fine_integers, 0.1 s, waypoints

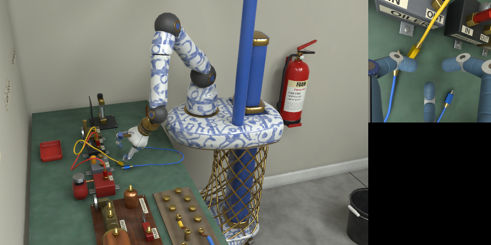R 427 174 873, 50 -30 -81, -20 -95 23, 38, tips 0 -27 133, 23 14 133, -23 14 132. Base. Camera 506 1517 1750, -21 -85 -48, -97 22 2
42688,17430,87298,27476,-1905,7903,3821,0,-2703,13254,2349,1390,13287,-2337,1350,13240,0,0,0

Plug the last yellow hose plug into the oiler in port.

43810,19289,87321,28523,-2954,6382,3824,0,-2683,13230,2305,1362,13273,-2309,1365,13284,21,-30,0
